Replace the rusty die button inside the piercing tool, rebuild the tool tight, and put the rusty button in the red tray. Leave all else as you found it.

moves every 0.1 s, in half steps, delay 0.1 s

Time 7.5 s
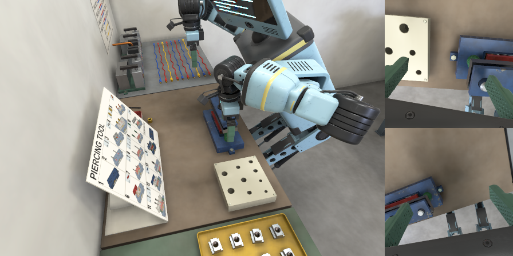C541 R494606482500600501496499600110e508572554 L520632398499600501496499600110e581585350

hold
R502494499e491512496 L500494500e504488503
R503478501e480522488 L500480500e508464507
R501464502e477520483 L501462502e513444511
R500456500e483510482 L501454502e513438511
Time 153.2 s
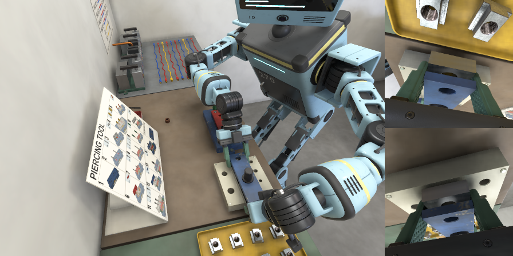C541 R528657379511584447598499518056e497611480 L538657338493585553402503483056e609605346

R501434502 L500434500
R502410504 L501416502
R501404506 L503406501
R501398506 L503398501
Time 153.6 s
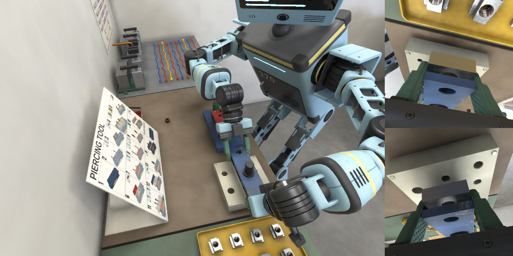C541 R528645379510585448598499518056e497603480 L537645338493584553402503483056e609599347

R500402512 L502402508
R496408530 L498410526
R493416550 L495416544
R490434569 L493434566501502502500
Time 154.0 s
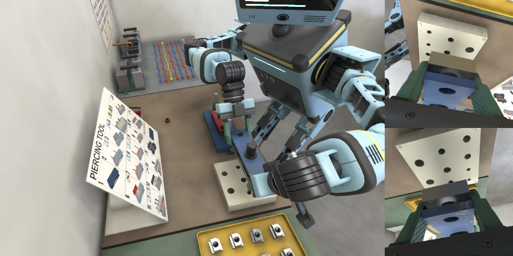C541 R527626382510584447598500518056e495594483 L537626341493585552402503483056e609592348

R490452585 L490452581e514480501
R488472594 L488472591e512486500
R487484596 L489484595e509494500
R487488596 L489490595e500496500
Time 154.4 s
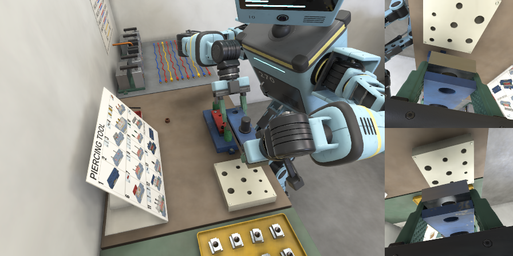C541 R525619400510584447598500518056e486592498 L534619359493585552402502483056e612589348

R488490598499502498500 L487492596503502501500e492494502
R486490599 L487490596e490494503
R486490599 L487490596503502501500e482490505
R486492599 L487492596e481490506
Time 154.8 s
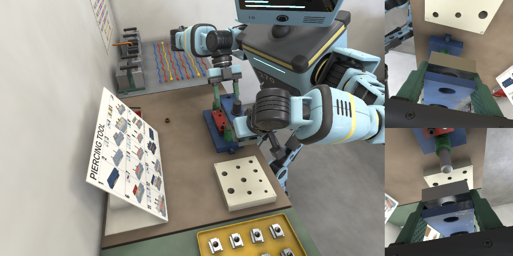C541 R522619420510584447598500518056e479593516 L531619379493585552402502483056e610588348

R486494599 L487492596e473490508
R486492599 L487490596503502501500e469488510
R485492597500502500500e495504599 L487492596503504501500e464486513
R487494589e501504593 L487494589e462488514
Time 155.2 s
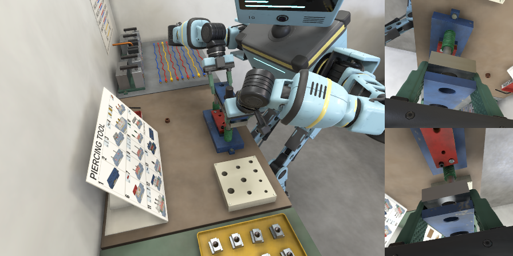C541 R519619441510584447598499517056e477595536 L528619399493586551401502483056e604585350

R489500579e506510586 L491498578e464494513
R492516557e505518568 L494516556e473504508
R494534535500502500500e504524544 L497534531e485512502
R496538514e502524524 L500540512504502500500e495514498
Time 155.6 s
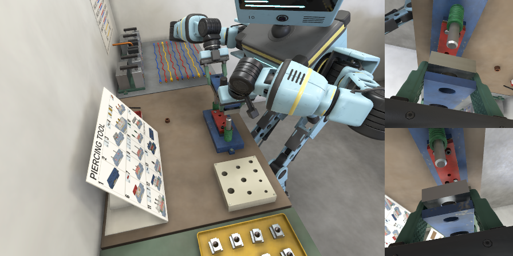C541 R517622456510584447599499517056e477599550 L525623414493586551401502483056e598586352

R497534504e500520516 L501534502
R501516502e499510507 L502516499
R499500503e500500504 L503500501
Re501494502
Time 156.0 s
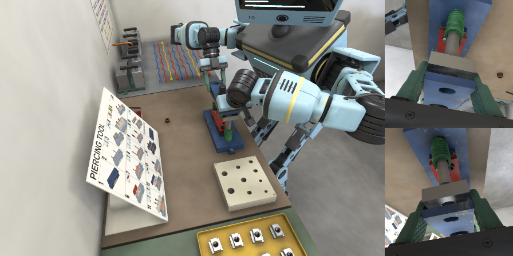C541 R517629456510584447599499517056e478602552 L525630415494585552401503484056e598588352

hold
hold
R499498503 L504498500
R499506503498500501500 L504506500
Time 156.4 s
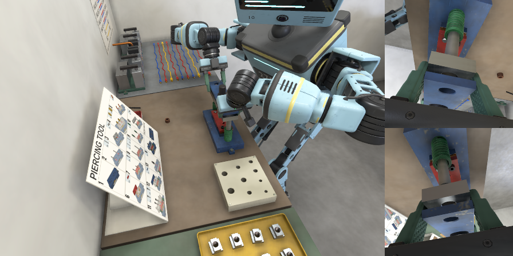C541 R517629456510584447599499517056e478602552 L525630415493585552401502483056e598588352

R499510503 L504510500
R499508503 L503508501
hold
R499496503 L503496501503502501500
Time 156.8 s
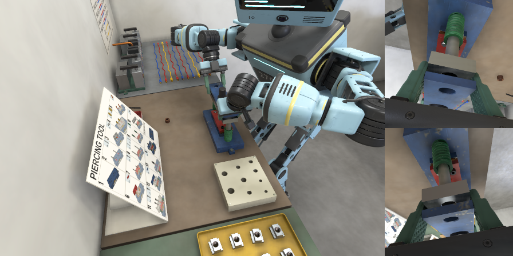C541 R517633457510584447598499517056e478604552 L525634415493585552401502483056e598589351

hold
hold
R501504502 L504504500
R501516502 L504516500
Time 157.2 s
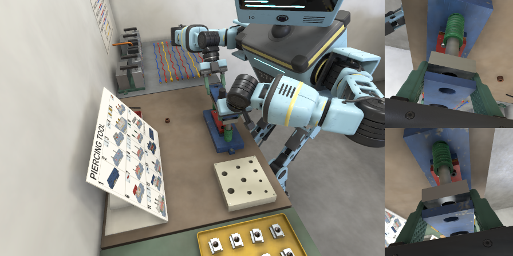C541 R517634457510584447598499518056e478605553 L525635415493585551401502483056e598590351

R499526503 L503528501
R498528501 L503528501
R501524502 L503524501
R501516502 L503516501
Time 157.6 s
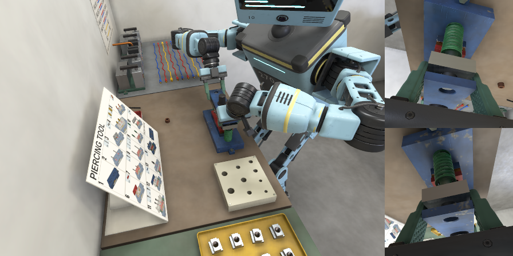C541 R516641456510584447598499518056e478609553 L525642415493585552401502483056e598593351

R499510503 L503510501
R499508503 L503508501
Re502498504
R500496500
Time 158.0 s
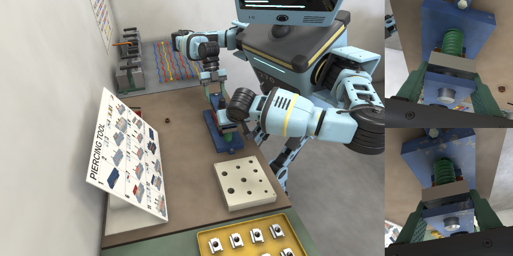C541 R516644457510584447598499518056e478610554 L525645415493585552401502483056e597594351

hold
hold
R502502499500502500521 L503504501502502499521
hold
hold
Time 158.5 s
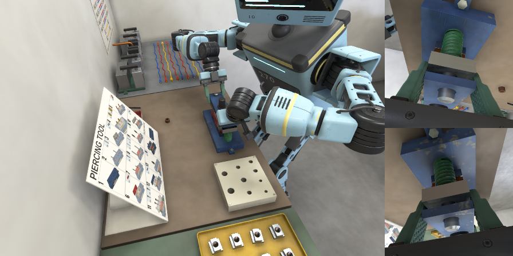C541 R517644456510584446599499517068e478610554 L525645415493585552401502483064e597594351

hold
hold
hold
R500500500
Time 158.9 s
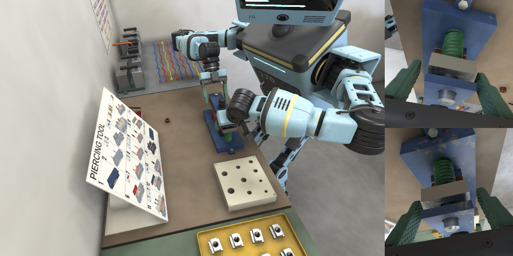C541 R517644456510584447599499517077e478610554 L525645415494585552401503484077e597595350

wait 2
R500476500 L504480486
R498450501500498500460e496488497 L510458472e520478496
R488430500504496503500e497458490 L521436454496504500500
R472428499512492505500e497444481 L533426440491506500500
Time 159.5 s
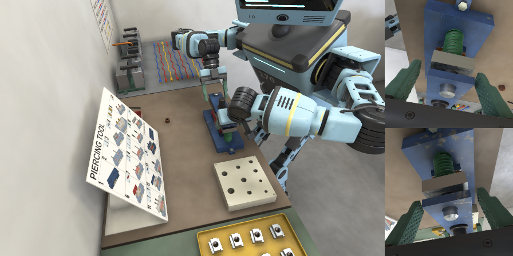C541 R516637457510584447598499518068e478606553 L527639411494585552401503484077e601591350

R444452499520486512500e496456477 L547426433486510499500
R422488500528480514500e497472470 L556432432483512498500
R405518502535476517500e496486459 L559434433480514497500
R396532502537474518500e495494457 L557436434481512499500
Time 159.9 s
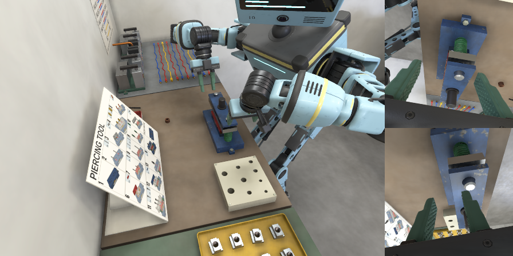C541 R503630456508593463595504530037e477599546 L537623397498590543400502491077e612585349

R394540502540472519500e495496450 L547448444485510497500
R394538502538472520500e498492442 L533460461487508498500
R394540502538474520500e499492441 L516482480
R392544503537474521500 L505494493
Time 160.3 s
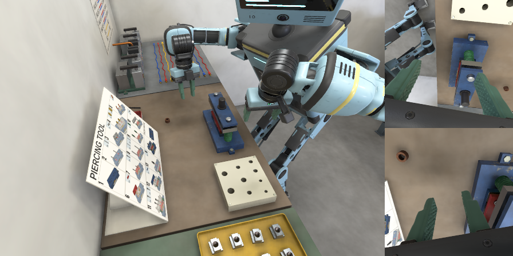C541 R480638457500600492586504550037e476598535 L546613386502594533400502498077e617582349

R402554501533476518500
R418568500529480516500
R447570499518488513500
R477558499508494507500
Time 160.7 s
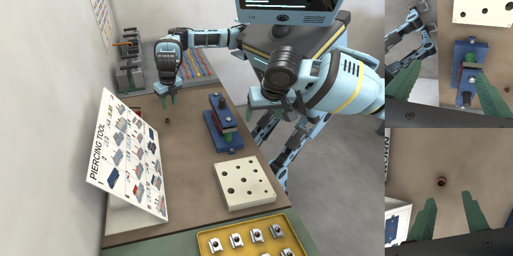C541 R461650457489598514577499564037e477601525 L546613386502594533400503498077e617582349

R494534501
hold
R500502500
hold
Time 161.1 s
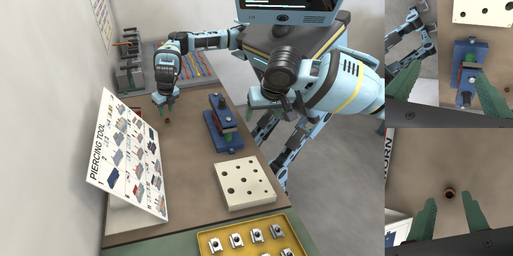C541 R459656457487598516576500565037e477602525 L546613386502594533400503498077e617581349

R498504501500500500493
R497524499
R497546499
R498552501
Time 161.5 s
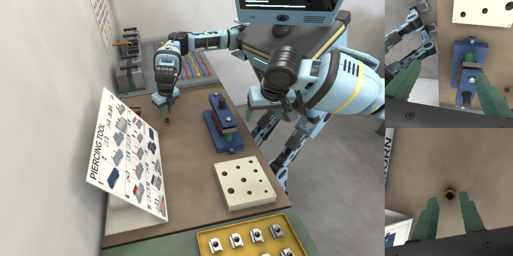C541 R459659457487598516576500565030e477605524 L546613386502594533400503498077e617582349

R500546500498500501500
R500526500
R500510500
hold
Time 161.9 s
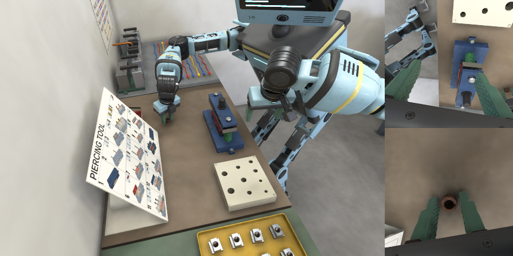C541 R459667457486598515576500565030e477608525 L546613386502594533400503498077e617582349

R500500500500500500470
hold
hold
hold
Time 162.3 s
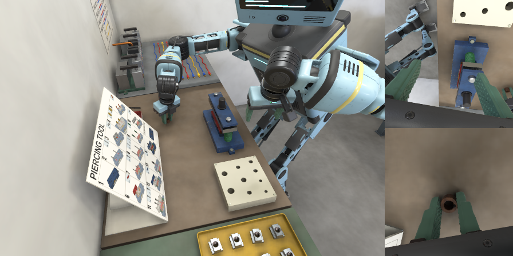C541 R459667457486598515576500565020e477608525 L546613386502594533400503498077e617582349

hold
hold
R500478500
R496454500
R480442502500492500500
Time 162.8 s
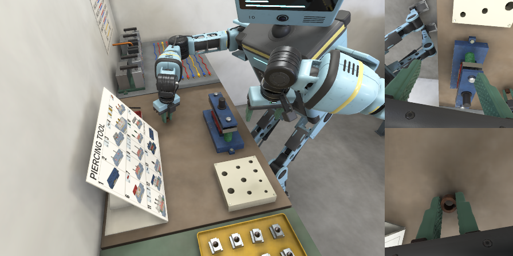C541 R459662457486598515576500565020e477606525 L546613386502594533400503498077e617581349

R460444506500480500500
R433458507500466500500
R409472509501454502500
R397480511501448502500
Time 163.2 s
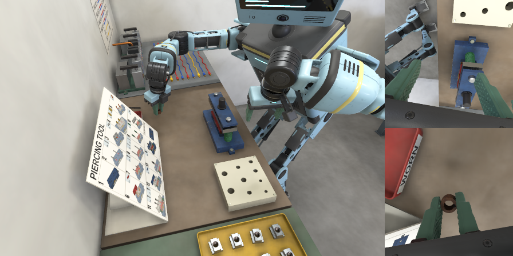C541 R445653459483598512558500581020e477602525 L546613386502594533400503498077e617582349

R397480511501448502500
R400482509501450502500
R411488508499454503500
R437504505499466503500
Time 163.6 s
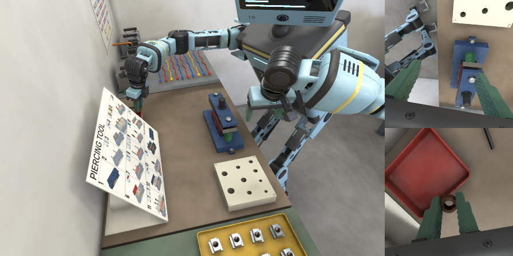C541 R424650461480598505526500597020e477600522 L546613386502594533400503498077e617581349

R463518502501480502500
R486516499
R496506500500498500500
hold
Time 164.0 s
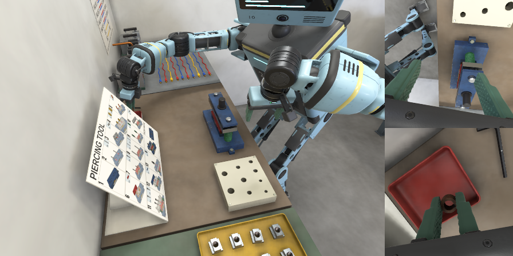C541 R419652461479598504517500599020e477602520 L546613386502594533400503498077e617581349

hold
hold
hold
R499522498
R496544497
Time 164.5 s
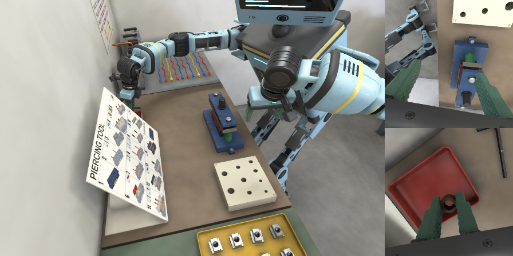C541 R419654461480598504517500599020e477602520 L546613386502594533400503498077e617581349

R496560497
R497560499
R500546500
R500526500
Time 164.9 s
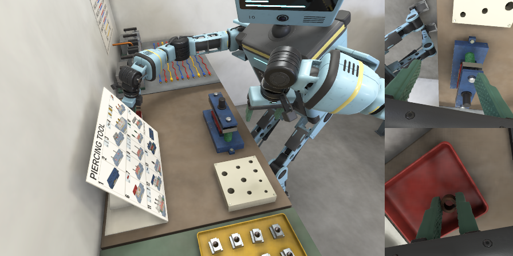C541 R418665461480598504517500599020e478608519 L546613386502594533400503498077e617582349

R500512500
R500506500500498500500
hold
hold
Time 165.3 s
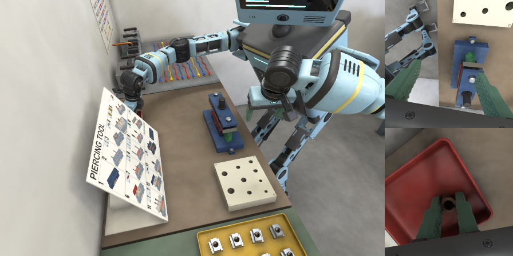C541 R418666461479598503516500599020e478609519 L547613386502594533400503498077e617581349

R500506500500500500515
hold
hold
hold
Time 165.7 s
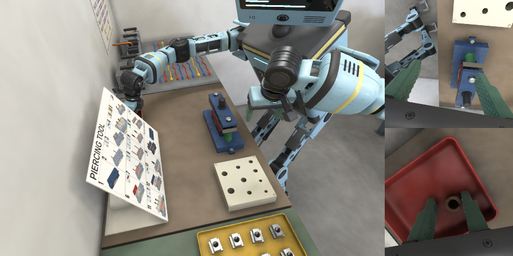C541 R419666461479598503516500599035e478609519 L547613386502594533400503498077e617582349

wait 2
R499486503
R501462502
R513432502
R528418505
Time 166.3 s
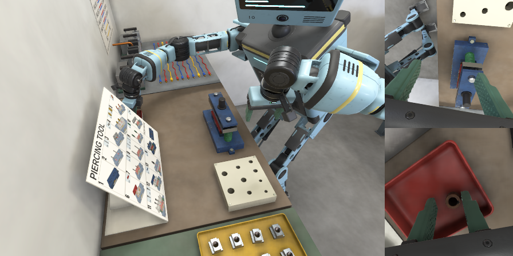C541 R420659461479598503516500599035e477605521 L546613386502594533400503498077e617582349

R546420509
R566430512e497460552
R577440515
R579448516
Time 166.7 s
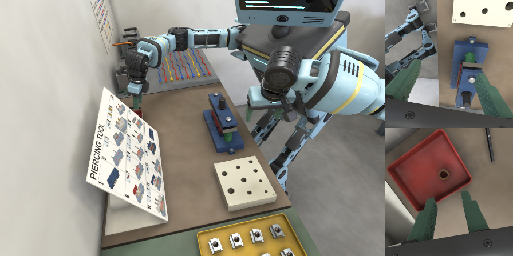C541 R432643464479598503516500599035e476597531 L546613386502594533400503498077e617582349

R566458512
R548474508
R525488504
R507496501
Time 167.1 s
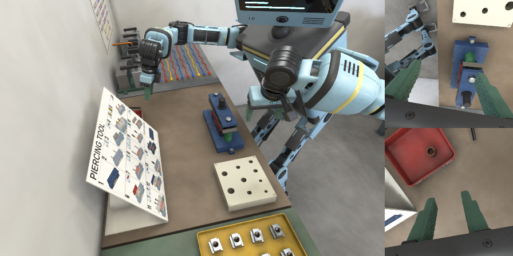C541 R443637466479598503516500599035e477594536 L546613386502594533400503498077e617582349

hold
hold
hold
hold
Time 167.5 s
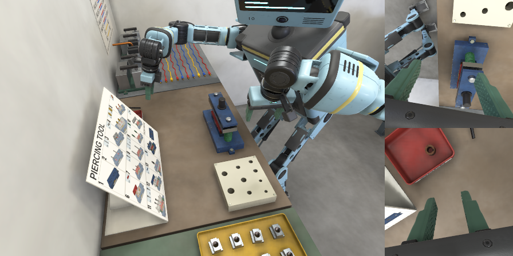C541 R443637466479598503516500599035e477594536 L546613386502594533400503498077e617582349

hold
hold
hold
hold
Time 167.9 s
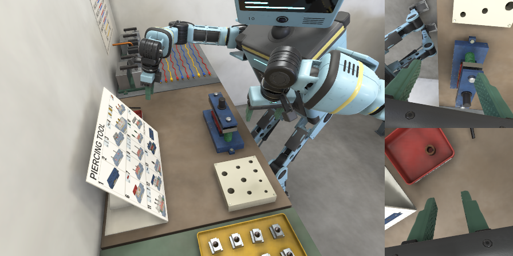C541 R443637466479598503516500599035e477594536 L546613386502594533400503498077e617582349

hold
hold
hold
hold
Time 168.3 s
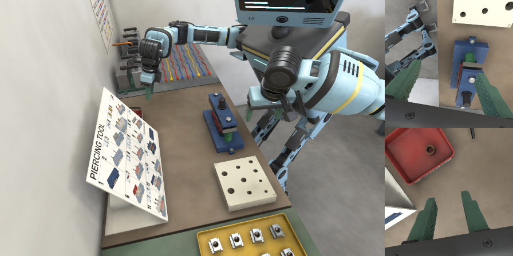C541 R443637466479598503516500599035e477594536 L546613386502594533400503498077e617582349

done
